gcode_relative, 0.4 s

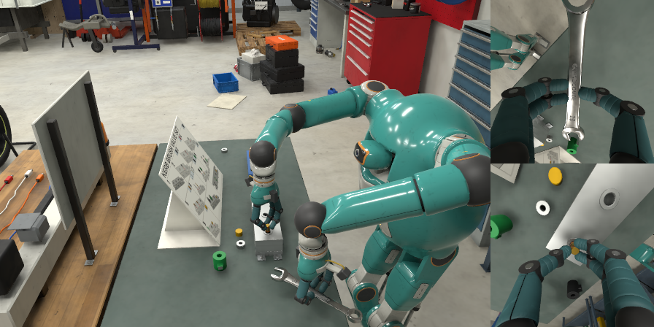R 503 86 90, -3 1 -100, -88 -47 2, 3, tips 0 -10 145, 12 11 146, -12 11 146. L 461 375 102, -11 -9 -99, 79 59 -14, 12, tips 0 17 130, 12 -13 131, -12 -13 131. Base. Camera 732 1007 830, -16 -86 -49, -98 20 -4

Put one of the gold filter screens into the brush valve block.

T1 G91 G1 X0.1 Y0.3 Z-9.2 A0.0 B0.0 C0.0 S0.0
T2 G91 G1 X0.0 Y0.0 Z0.0 A0.0 B0.0 C0.0 S0.0
